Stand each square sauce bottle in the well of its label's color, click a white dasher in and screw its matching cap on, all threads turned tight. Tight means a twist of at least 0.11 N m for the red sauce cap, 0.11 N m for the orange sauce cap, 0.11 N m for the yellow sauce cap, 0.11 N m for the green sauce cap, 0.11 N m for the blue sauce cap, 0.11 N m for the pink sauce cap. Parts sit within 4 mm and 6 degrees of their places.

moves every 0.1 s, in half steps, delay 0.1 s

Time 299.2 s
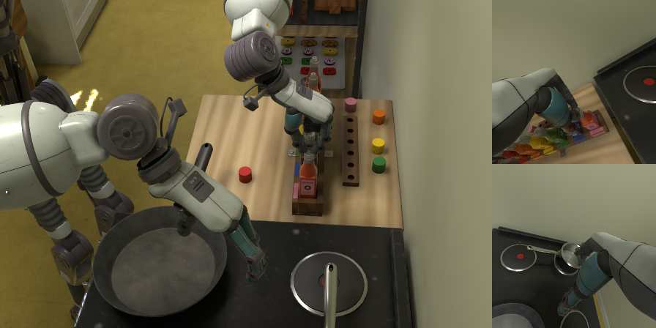C545 R480687394501600500584499445119t521486652i530630654m506630655e344646391 L523721484501600500400501505000t521455653i524428655m509445580e497634597

Lt501511502i500485503m499503524
Lt499535504i502466504m498481560
Lt497547501i507450499m499442568
Lt500545497i507465498m501424547
Lt501529495i507479496m502443515
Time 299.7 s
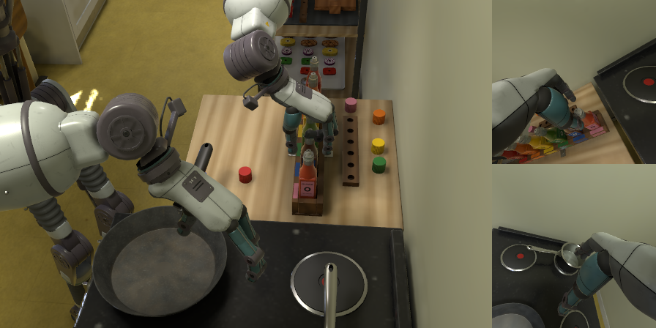C545 R480687394501600500584499445119t521486652i530630654m506630655e344646391 L523721484501600500400501505053t520485657i527395659m507428639e497634597

Li504489497
Lm501492499
hold
hold
hold
hold
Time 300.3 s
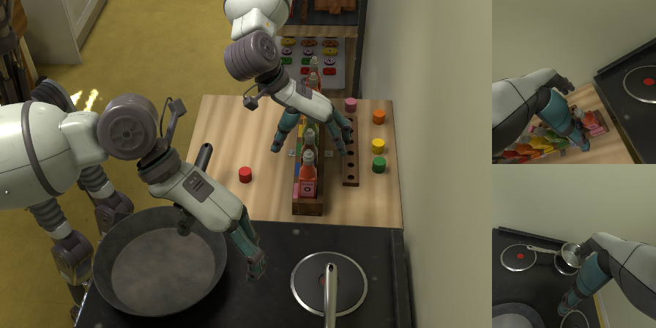C545 R480688394500600500584499445119t521486652i530630654m506630655e344647391 L523721484501600500400501505119t521514652i534370654m509370655e497634597

L495488503500506500500t500493502i500506501m500503500
L488474507500514500500t500489502i500509501m500506500
L473466518500520500500t500487501i500511501m500509500
L458470526500526500500t500489500i500510500m500510500
L448478534499528502500t500491500i500510500m500511500e495484559
L440488538499530502500t500491500i500510500m500511500e492486562
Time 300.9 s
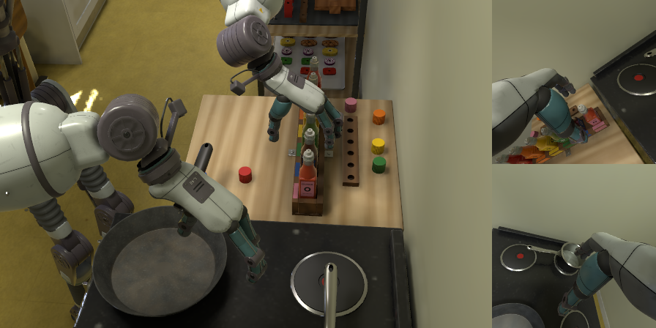C545 R480688394500600500584499445119t521486652i530630654m506630655e344647391 L518715488501600500402502518098t521500654i534383655m509379655e496631605

L438494539501532502500t500490500i500511500m500511500
L438498537501532502500t500490500i500511500m500511500
L438510537499532502500t500491500i500511500m500511500
L440518538499532502500t500491500i500511500m500511500e491510556
L445530535499532502500t500491500i500505500m500511500e491510549
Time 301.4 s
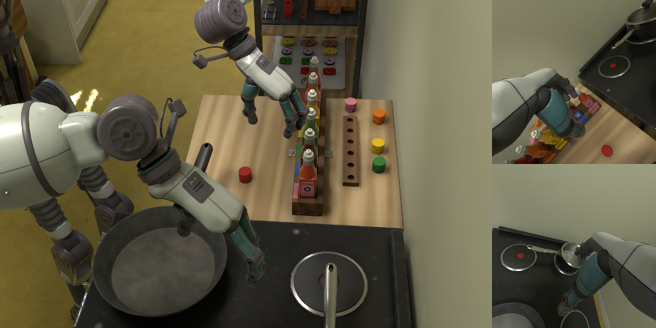C545 R480688394500600500584500445119t521486652i530630654m506630655e344647392 L501714497501600500411501546067t521486654i534400655m509397655e494631621

L451542530499532502500t500492500i500505500m500505500
L460554525500532500500t500498500i500504500m500505500
L470564521502530501500t500497500i500503500m500503500
L476570514501530502500t500498499i500502499m500503499e498530522
L483570510499532502500t500499500m500501500e497528518
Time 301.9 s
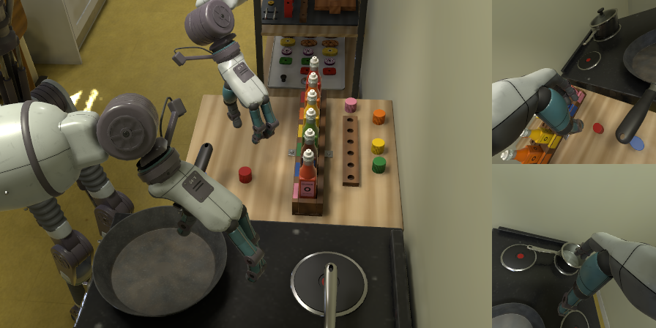C545 R480688394500600500584499445119t521486652i530630654m506630655e344647391 L489726505501600500428501569048t521477654i534409655m509408655e492637631

L487572509498532501500t500499500e496528514
L490574508499530502500i500499500e499528510
L495568505500528500500i500499501e501524502
L497562503500526500500e503520497
L498550501498522501500e501516496
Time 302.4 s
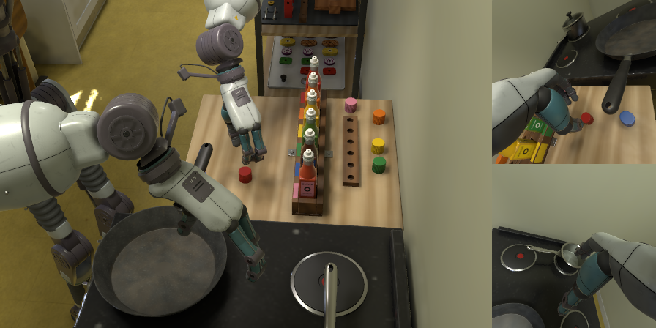C545 R480688394500600500584499445119t521486652i530630654m506630655e344646391 L486744507501600500450500587045t521475653i534409654m509409655e492644634

L500540500498516501500
L500520500500510500500
hold
L500500500500500500500
hold
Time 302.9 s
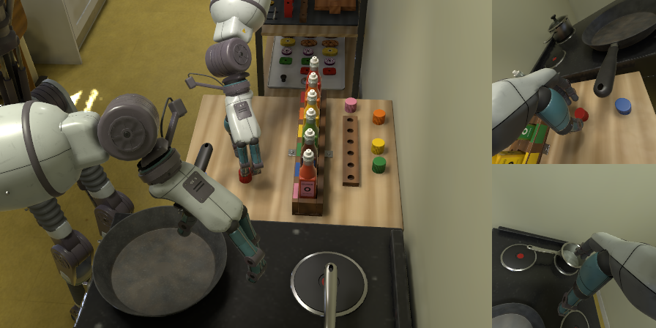C545 R480688394500600500584499445119t521486652i530630654m506630655e344647391 L485753507501600500462500593045t521475653i534409655m509409655e492646632

L500502500t500498500i500503500m500502500
L500512500t500494500i500506500m500505500
L500522500i500506500m500505500
L498534499t500495500i500506500m500505500
L501538498t500495500i500506500m500505500
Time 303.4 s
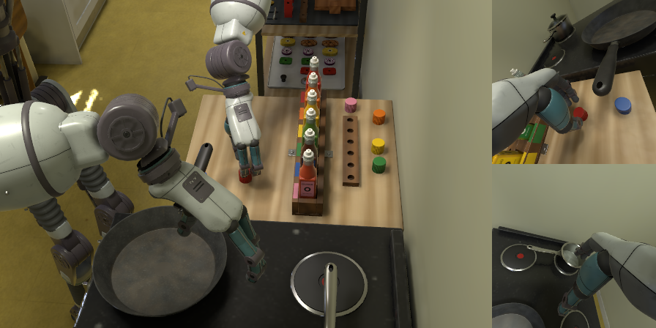C545 R480688394500600500584499445119t521486652i530630654m506630655e344647391 L485755507501600500462500592036t521470653i534414655m509413655e492648632

L501534498t500495500i500506500m500505500
L500522500t500495500i500506500m500506500
L499512502t500499500i500506500m500506500
Lt500496499i500502499m500501499
Lt501489497i499504498m500503498
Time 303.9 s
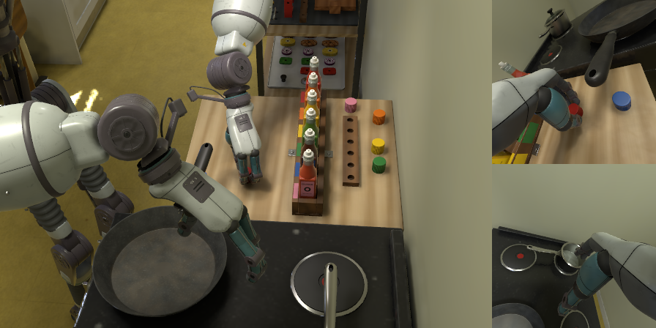C545 R480688394500600500584499445119t521486652i530630654m506630655e344646391 L485762507501600500462500592025t521466654i534422655m509420655e493653631

Lt502482495i499506497m500505497
Lm500507497
Lt501484496i499509498
hold
L500494500500496500500
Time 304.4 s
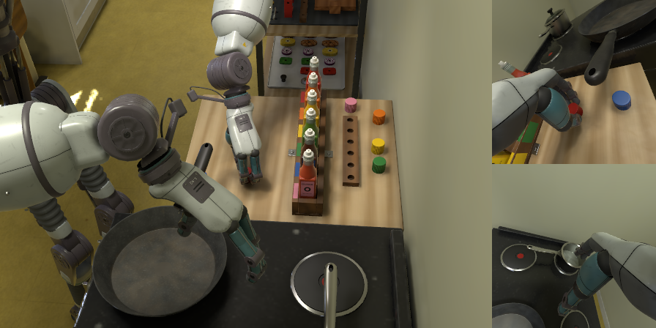C545 R480688394500600500584499445119t521486652i530630654m506630655e344647391 L485762507501600500462500592023t522464653i534422654m509420654e493653631

L500464500500484500500e498486506
L502428501500468500500e496476514
L507394506500444500500e496470514
L509380515502424501500e499468504
L518374525502414501500e502462494
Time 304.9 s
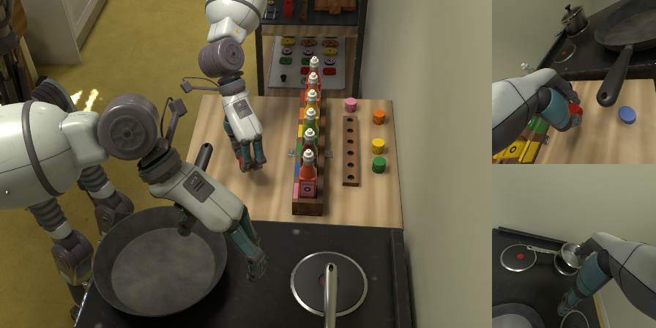C545 R480688394501600500584499445119t521486652i530630654m506630655e344646391 L486749507500600499441501581023t521464653i534422655m509420654e492649634

L530376537502410499500e503454488
L543392555502410499500e500458492
L556406569502410499500e498462501
L566426586504410501500e493470513
L571448598504410501500e491482518
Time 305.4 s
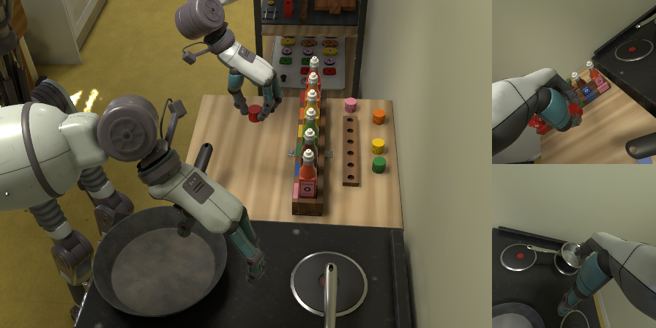C545 R480688394500600500584499445119t521486652i530630654m506630655e344647391 L495719519500600498401500514023t521464653i534422655m509420654e491639635

L578470604504410499500e492494523
L581490606504410499500e492504521
L582500605504410501500e492508521
L582502605504410501500e492510521
L581508606504410499500e493504517
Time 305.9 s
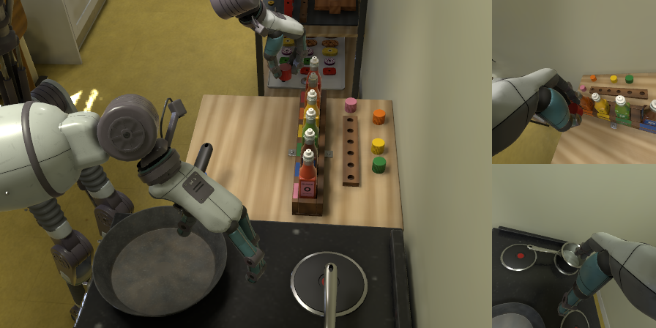C545 R480688394501600500584499445119t521486652i530630654m506630655e343646392 L514711546500600498422499437023t521464653i534422655m509420654e488638642

L576516603504414499500e495494511
L561520580502430499500e498494506
L543526557502448499500t502484496m499507498e501496498
L523520529504470499500e504498493
Le502494494
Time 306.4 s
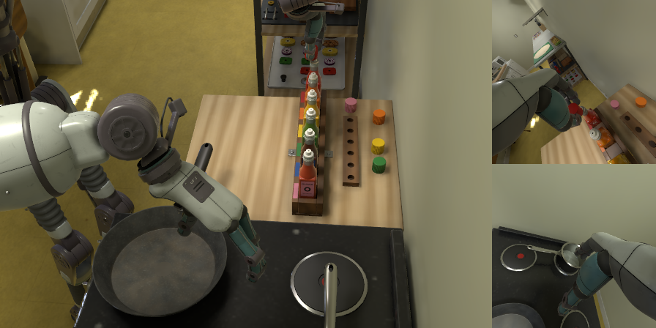C545 R480688394500600500584500445119t521486652i530630654m506630655e344647391 L531716570500600499479499402023t521464653i534422655m509420654e487638646

hold
L498498499500500500500
hold
L501502502
L502508501
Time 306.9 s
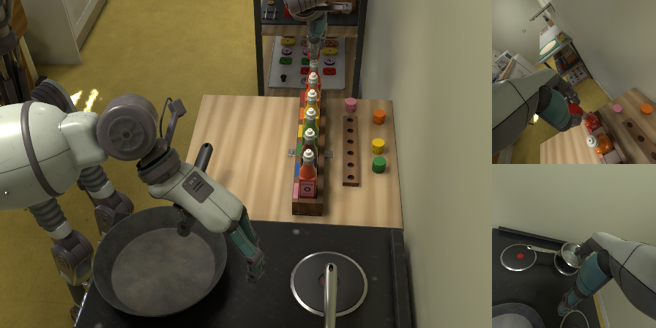C545 R480688394500600500584499445119t521486652i530630654m506630655e344646391 L532716570501600500484500401022t522464653i534422655m509420654e487637645

L502512499501500498500
L501514498
L500514500
L500516500
L500518500
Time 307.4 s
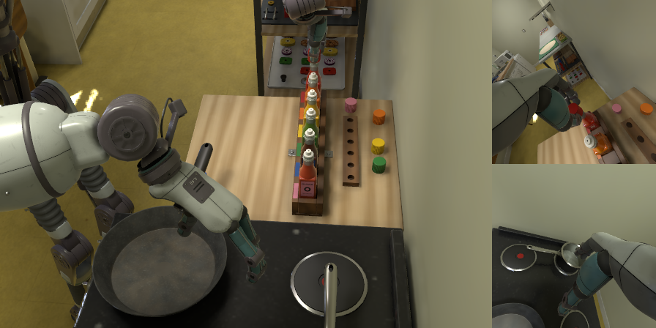C545 R480688394500600500584499445119t521486652i530630654m506630655e344647391 L532719570501600500484500401022t522464653i534422655m509420654e487639645

L500516500
L500518500500506500500
L502518501500532500500
L501512502498562499500e480496544
L499504504498590499500e464492573
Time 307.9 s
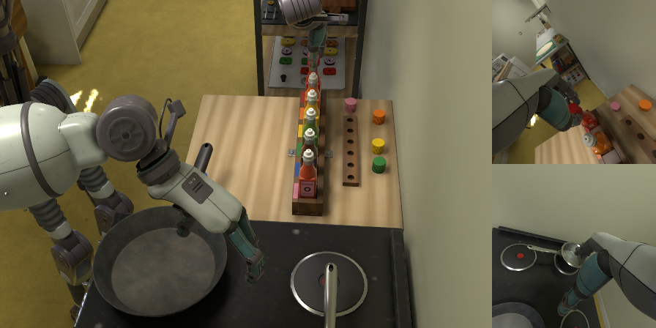C545 R480688394500600500584500445119t521486652i530630654m506630655e344647391 L532722570502600500475501403022t522463653i535422655m508420654e487640646

L497504503498608499500
L495504503498616499500
L498504501498616499500e428520615
L499504502496610499500i497509497
L499504502496604499500
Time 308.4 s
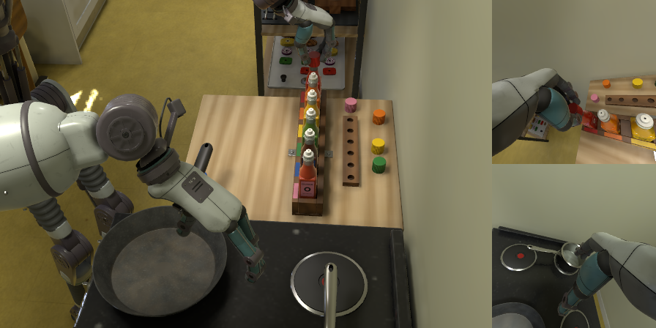C545 R480688394501600500584499445119t521486652i530630654m506630655e344646392 L532722570500600499407500463022t523463653i535422655m508420654e474641668

L499504504496594499500
L499504504496582499500
L499504504496576501500
L501504502496572501500
L503504503496566501500
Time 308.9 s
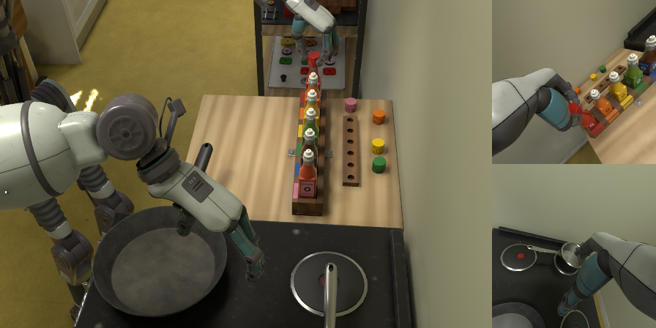C545 R480688394501600500584499445119t521486652i530630654m506630655e344647391 L532723571500600499410500543022t523463653i533422655m508420654e459647685

L503504503498560501500
L501502502498560499500t499485496i499510497m501506498e500494500
L501502502498560499500
L502502501498560501500
L502504501499562502500
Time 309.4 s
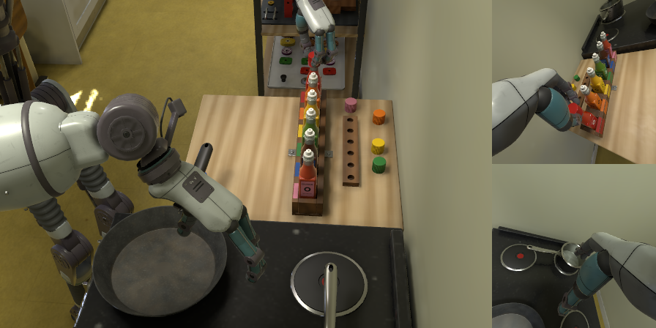C545 R480687394501600500584499445119t521486652i530630654m506630655e343646392 L532723571500600499447501585022t522463653i534422655m509420654e457647687

L502504501499562502500
L502504501499566502500
L502504501499574502500
L502504501499582502500
L502504499501592502500
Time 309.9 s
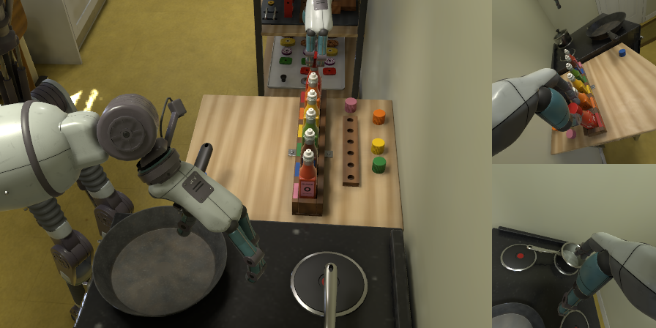C545 R480688394500600500584499445119t521486652i530630654m506630655e344646392 L532723571499600500504500600022t522463653i534422655m509420654e465646679

L502504499501604502500e570492407
L503504497501612502500
L503504497502614501500e566492391
L501504496502606501500
L501502498504590501500e541492418
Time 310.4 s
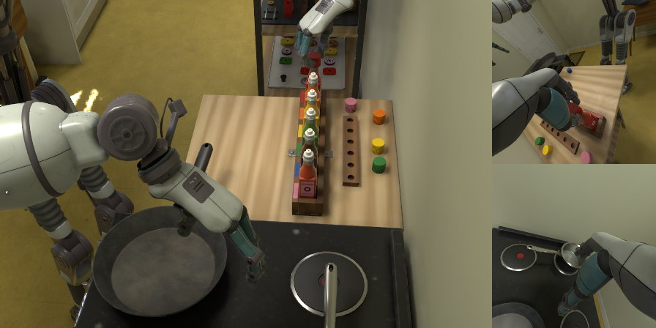C545 R480688394500600500584499445119t521486652i530630654m506630655e344646392 L532723571500600500583500556022t522463653i534422655m509420654e481644658

L500504500503558503500
L500502500504524501500
hold
hold
Lt501486496i498508497m500506498
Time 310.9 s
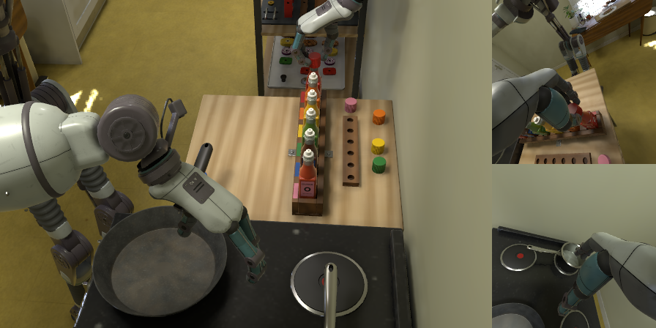C545 R480688394500600500584499445119t521486652i530630654m506630655e344646392 L533723571500600501599500515022t521463653i534422655m509420654e487643647

L500500500t500494499i499504499m500503500
Lt500501500i500499500m500499500
hold
L500500500i500499500
L500500500500496500500t500500499i500499500m500499500
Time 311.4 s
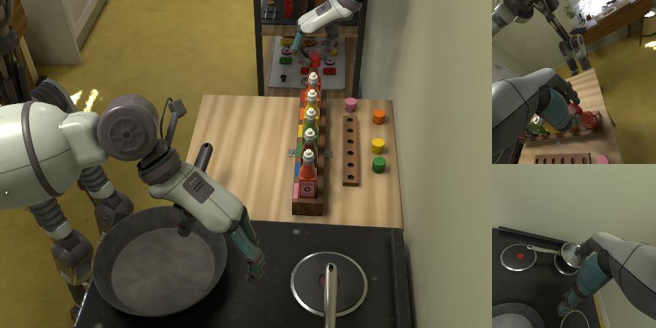C545 R480688394500600500584499445119t521486652i530630654m506630655e344646392 L533723571500600502599500515026t522466653i534421655m509418654e487643647

L500498500500470500500t500501500i500498500m500498500
L500496500500438500500t500505500i500493500m500494500e479500548
L499492504500408500500t500507500i499493500m500494500
L499488504498390499500t500505500m500497500e444502601
L499486504496386499500t500501500i500499500e432502608
